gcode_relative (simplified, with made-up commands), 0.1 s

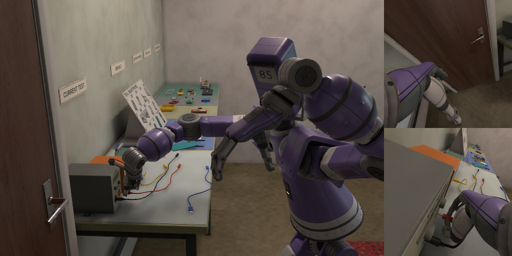R 624 -244 967, 27 3 -96, -28 -95 -11, 2, tips 19 33 107, 19 56 108, 6 45 65, -10 43 57. L 367 455 1353, 0 0 -100, -100 0 0, 96, tips 15 12 123, 21 -106 124, 4 -106 125, -13 -107 122. Base. Camera 599 1145 1667, -17 -94 -29, -98 18 -2

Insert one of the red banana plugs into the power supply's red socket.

T1 G91 G1 X1.7 Y0.1 Z0.0 A0.0 B0.0 C0.0 S0.0
